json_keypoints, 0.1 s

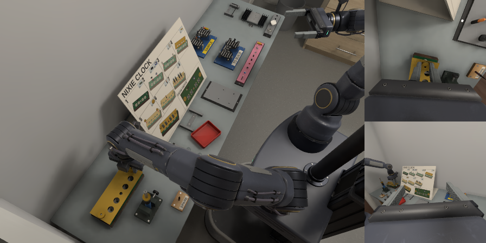R 326 -315 1110, 76 65 -7, 64 -76 -5, 110. L 494 390 864, 0 0 -100, -95 -31 0, 20. Camera 183 595 1759, 27 -44 -86, -80 -60 5
{"right": {"points": [234.4, -392.2, 1118.8, 283.9, -265.1, 1113.4, 367.5, -364.4, 1107.2]}, "left": {"points": [494.2, 389.4, 984.0, 475.0, 383.6, 864.0, 513.6, 395.9, 864.1]}}

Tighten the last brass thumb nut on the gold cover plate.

{"right": {"points": [234.2, -392.3, 1118.7, 283.9, -265.3, 1113.4, 367.4, -364.7, 1107.2]}, "left": {"points": [494.1, 389.5, 984.3, 484.2, 391.7, 864.3, 504.2, 387.8, 864.3]}}
